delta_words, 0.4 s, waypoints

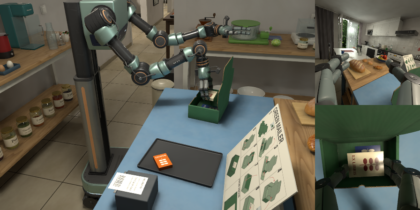R 243 621 1239, 22 97 -10, -43 0 -90, 79, tips 0 -52 145, 12 44 147, -12 45 147. L 461 387 1518, 61 -10 -79, -79 -9 -61, 85, tips 0 52 146, 12 -50 147, -12 -51 147. Base. Camera 734, -1 48 88, 100 3 0

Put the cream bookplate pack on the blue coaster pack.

R right 1 down 10 near 2 tipaway 0 close 15t500510500i500492500m500493500 L right 0 open 1t500500500i500500500m500499501
